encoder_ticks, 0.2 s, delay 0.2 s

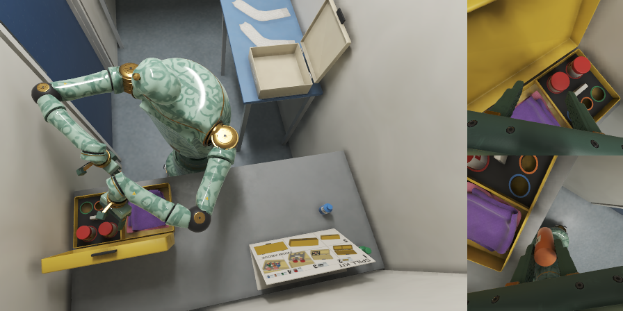R joints 117 31 -98 116 134 -102 119, 420 -93 182, 0 0 -100, -6 -100 0, 31. L joints 99 24 -78 105 97 -116 113, 572 67 216, 55 1 -83, -4 -100 -3, 70. Torso joints 260. Base. Camera 468 471 1304, -34 -16 -93, -58 81 7
3381,2396,935,3371,3574,891,3400,31,3176,2318,1158,3245,3149,723,3332,70,260,0,0,2048

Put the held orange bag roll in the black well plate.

3319,2331,941,3080,3555,854,3294,0,3308,2441,1111,3441,3321,635,3545,70,259,0,0,2048
